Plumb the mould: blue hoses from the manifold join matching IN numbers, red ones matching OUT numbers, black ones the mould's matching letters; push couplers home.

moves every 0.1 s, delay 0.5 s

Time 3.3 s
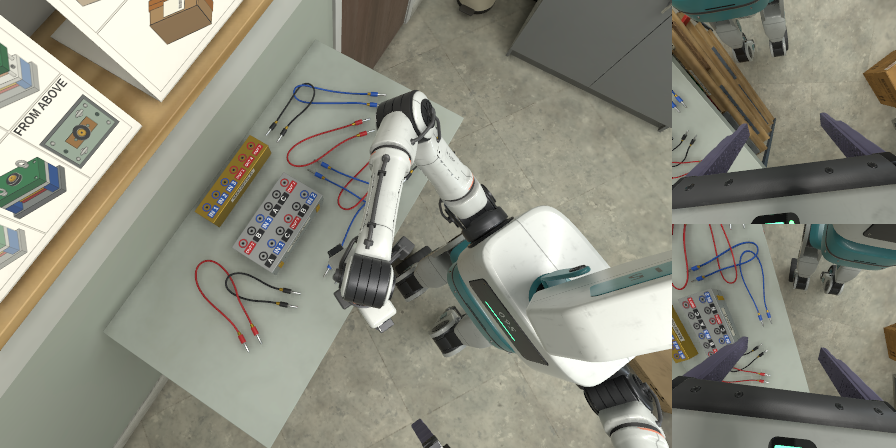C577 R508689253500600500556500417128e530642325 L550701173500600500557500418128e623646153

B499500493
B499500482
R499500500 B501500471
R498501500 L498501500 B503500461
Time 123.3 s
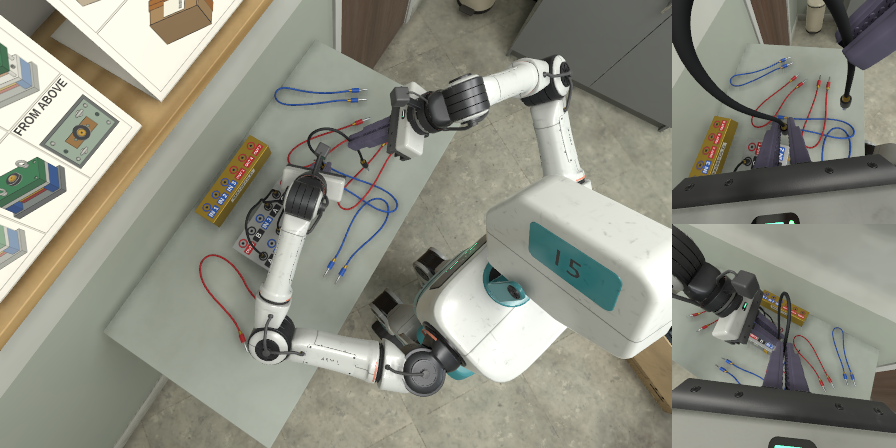C577 R508680333436577508513500599005e606666362 L490712332509580559598503481013e468695231

R466521476500493501500 L458485475503493499500
R465522475500493501500 L457493475503493500500
R466521475500493500500 L459506476502494500500
R468520478500493500500 L463518478502494500500
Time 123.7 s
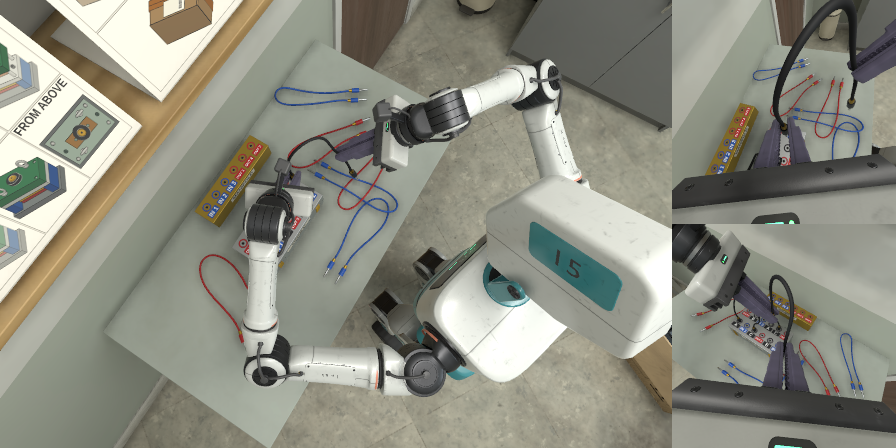C577 R500686327436577504507500600005e601667360 L472700321505578563599502490013e467693220

R474517482500494501500 L469530482502495499500
R480513486500496501500 L476538486502496500500
R485509489500497500500 L484544491e506514472
R489507492500497500500 L491548494501499500500
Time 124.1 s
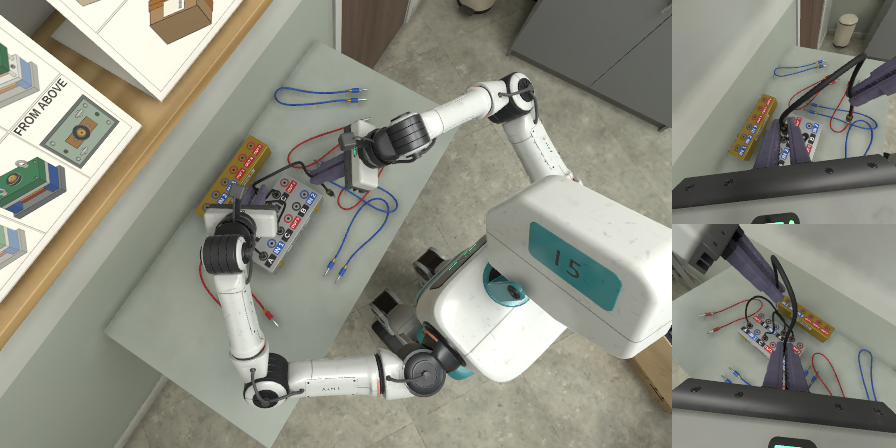C577 R486695316436577498496500600005e590671355 L454695310499575566600501500013e467693211

R491506493 L496548497
R492506494500498500500 L499546499
R494504495 L500539500
R495503497 L500531500
